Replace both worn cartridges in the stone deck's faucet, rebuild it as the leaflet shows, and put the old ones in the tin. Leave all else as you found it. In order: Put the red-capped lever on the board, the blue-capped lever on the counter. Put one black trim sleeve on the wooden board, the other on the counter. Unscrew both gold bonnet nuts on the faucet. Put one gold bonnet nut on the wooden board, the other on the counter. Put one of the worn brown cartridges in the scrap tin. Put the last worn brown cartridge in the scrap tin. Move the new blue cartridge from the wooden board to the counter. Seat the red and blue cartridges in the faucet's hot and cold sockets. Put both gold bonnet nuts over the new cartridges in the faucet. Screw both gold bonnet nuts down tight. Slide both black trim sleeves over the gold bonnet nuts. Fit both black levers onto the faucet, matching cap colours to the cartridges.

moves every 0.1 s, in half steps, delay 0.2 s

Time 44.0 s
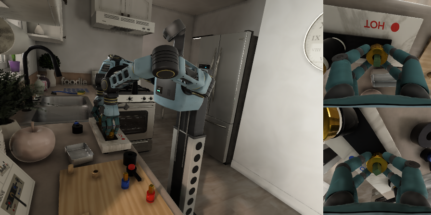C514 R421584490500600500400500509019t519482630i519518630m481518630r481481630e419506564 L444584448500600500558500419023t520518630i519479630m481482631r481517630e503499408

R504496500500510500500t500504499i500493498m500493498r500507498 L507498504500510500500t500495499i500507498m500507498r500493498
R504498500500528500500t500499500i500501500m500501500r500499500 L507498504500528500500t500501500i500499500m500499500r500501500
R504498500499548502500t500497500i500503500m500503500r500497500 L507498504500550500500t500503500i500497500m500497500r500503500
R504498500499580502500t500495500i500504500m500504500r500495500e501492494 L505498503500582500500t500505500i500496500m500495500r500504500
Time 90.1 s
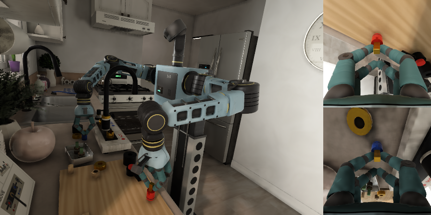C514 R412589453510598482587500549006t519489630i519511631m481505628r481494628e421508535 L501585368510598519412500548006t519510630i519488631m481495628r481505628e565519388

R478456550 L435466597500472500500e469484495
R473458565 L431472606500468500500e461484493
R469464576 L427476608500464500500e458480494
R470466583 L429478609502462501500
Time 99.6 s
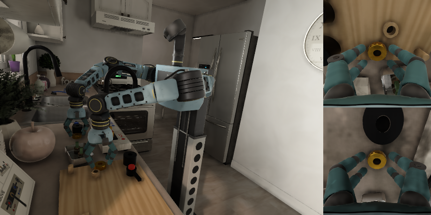C514 R398597464500600500588500548043t519471631i519530631m481529631r481470631e421512531 L449594399500600500412500452043t519529631i519470631m481471631r481529631e522516391

Rt500505500i500495500m500495500r500505500 Lt500496500i500505500m500504500r500495500
Rt500505500i500494500m500495500r500505500 Lt500496500i500504500m500504500r500495500
R503500504t500505500i500494500m500495500r500505500 Lt500496500i500504500m500504500r500495500
Rt500499500i500494500m500498500r500505500 L501500503t500496500i500504500m500504500r500495500
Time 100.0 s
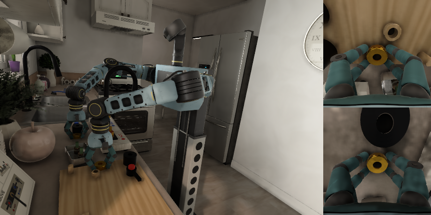C514 R397600464500600500588500548029t519478631i519523631m481523631r481477631e421514531 L449597399500600500412500452030t519523631i519477631m481476631r481523631e522516392

Rt500501500i500498500r500501500 Lt500501500i500499500m500499500r500495500
Rt500508497i500488496m500488496r500511496 L501500503t500494498i500510497m500510497r500490496
Rt500516494i500478491m500477491r500522491 Lt500487495i500521492m500521492r500480491
Rt500520492i500471486m500471486r500529486 Lt500484494i500525489m500525490r500476489
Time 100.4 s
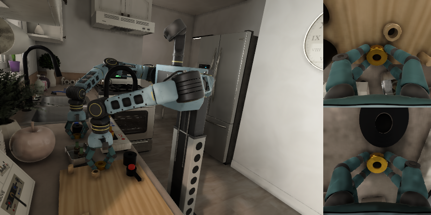C514 R398600464500600500588500548026t519478631i519521632m481522631r481479632e421514531 L449597399500600500412500452027t519521631i519478631m481478631r481520632e522516392

R502492501t500518493 L501494503t500489496i500520492m500518493r500482492
R501484503500496500500m500473487 L501488503500498500500r500482493
R504464505500478500500r500526488 L501476503500494500500i500519493
R510448512500454500500 L503464508500488500500
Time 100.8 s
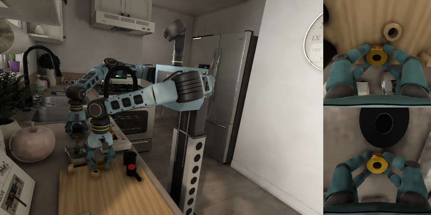C514 R398599464500600500588500548020t520482630i519519631m481519630r481482630e421513531 L449597399500600500412500452022t519518630i519480630m481481630r481518630e522516392

R518438521500426500500 L502450522500474500500
R525440529500406500500 L499440540500456500500
R530446534500394500500 L495438561498436499500i500521492m500519493r500480492
R532452537500390500500e495476545 L493444578498422499500t499487495i500523490m500522491r500477490
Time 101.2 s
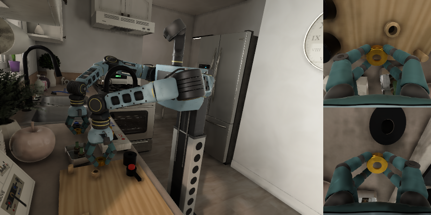C514 R399591466500600500569500573020t520483630i519519631m481519630r481482630e420508537 L449591401500600500418500443022t519518630i519480630m481481630r481518630e523513392

R534460538501390498500e497478544 L493452587500414500500t499485494i500526488m500524489r500475488e472468519
R534462538501390498500e498482542 L492458588500412500500t499484494i500527488m500525488r500474487e471468521
R534464538501390498500e498488542 L493460587502410501500e468470522
R534466538501390498500e498490542 L494462585503410499500e466472525
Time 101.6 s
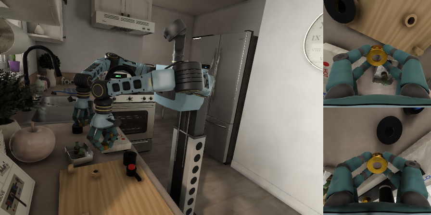C514 R405583472499600500509501600020t520483630i519519631m481519630r481482630e420503545 L448581414499600499452499412021t519518629i519481630m481481630r481518630e519507394

R536466539502390501500 L494464588503410499500
R536466539502390501500 L494464589501410498500
R538464540501390498500 L493464594500412500500
R540468544501390498500 L493470596500418500500
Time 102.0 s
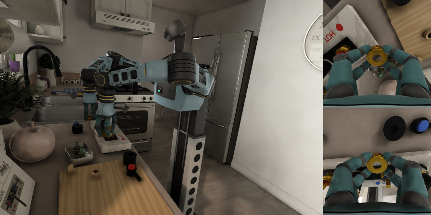C514 R410578478500600500452500588020t520483630i519519631m481519630r481482630e419502552 L446576427500600500499500400021t519518630i519481630m481481630r481518630e515503397

R546476549501392498500 L494490588502432501500
R549490553503400499500e504500548 L497512571502450501500
R538512540503432499500 L500528543502472501500
R523528521503466499500 L500532521
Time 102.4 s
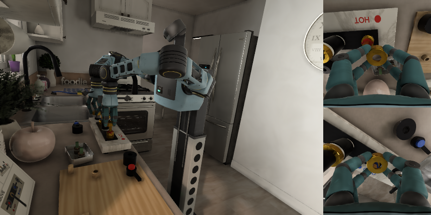C514 R417572486500600499408500539020t520483630i519519631m481519630r481482630e420501561 L445571444500600499547499412021t519518630i519481630m481481630r481518630e508498404

R511528506501490498500 L501524503
L501510498
hold
hold
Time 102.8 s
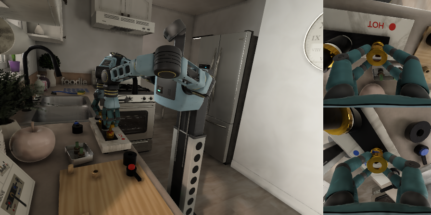C514 R421576491500600500400500509020t520483630i519519631m481519630r481482630e420503565 L444576449500600500557499418021t519518630i519481630m481481630r481518630e504500407

Rt498516494i501472486m501473487r501527487
R502498501
hold
Ri501473486m501473487r501526487 L504500497
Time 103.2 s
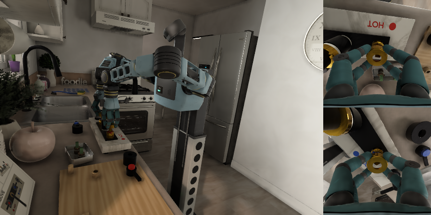C514 R422576491500600500400500509020t519482630i519519631m481519630r481482630e420503565 L444576449500600500557500418021t519518630i519481630m481481630r481518630e504500407

R501498498i501473486m501473487r501526487
Ri501473487m501473488r501527488
R503498499i501473487m501473487r501527487
Ri501473487m501473487r501527487
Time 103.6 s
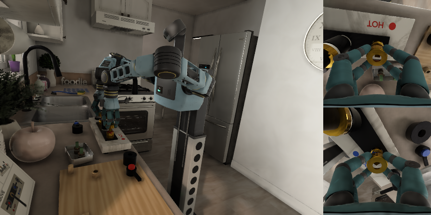C514 R421576491500600500400500509020t519482630i519518630m481519630r481481630e420503565 L445576449500600500557500418021t519518630i519481630m481481630r481518630e505500406

Ri501473487m501473487r501527487
Ri501473487m501473487r501527487
R503500499i501473487m501473487r501527487 L503500499
R504502497i501473487m501473487r501527487 L504502497
R504504497i501473487m501473487r501527487 L504504497
R503506499i501473487m501473487r501527487 L504508497
R503510499i501473487m501473487r501527487 L504512500
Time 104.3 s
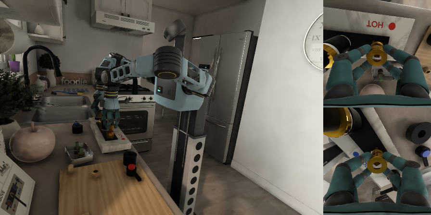C514 R421576490500600500400500509020t519482630i519518630m481519630r481482630e420503565 L445576449500600500557500418021t519518630i519481630m481481630r481518630e505500406

R504514502i501473487m501473487r501527487 L504514500
R504516502i501473487m501473487r501527487 L504516502
R502516501i501473487m501473487r501527487 L502516501
R503512499i501473487m501473487r501527487 L502514501
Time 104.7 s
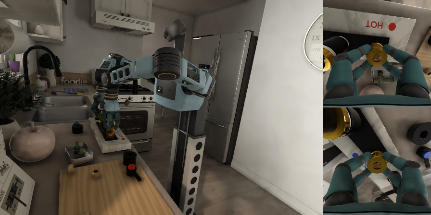C514 R421579490500600500400500509020t519482630i519518630m481519630r481482630e420504564 L445579449500600500557500418021t519518630i519481630m481481630r481518630e504501406

R503506499i501473487m501473487r501527487
Ri501473487m501473487r501527487
Ri501473487m501473487r501527487
Ri501473487m501473487r501527487
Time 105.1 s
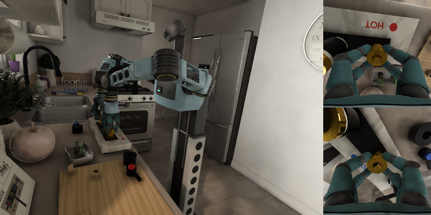C514 R421581490500600500400500509020t519482630i519518630m481519630r481482630e419505564 L445581449500600500557500418021t519518630i519481630m481481630r481518630e504502406

Ri501473487m501473487r501527487 L503498499
Ri501473487m501473487r501527487 Lt499485495i501527487m501525488r501474488
R502500501i501473487m501473487r501527487
R502506501i501473487m501473487r501527487 L503506499
R503512499i501473487m501473487r501527487 L502512501
R503512499t499516494i501473487m501473487r501527487 L504514502
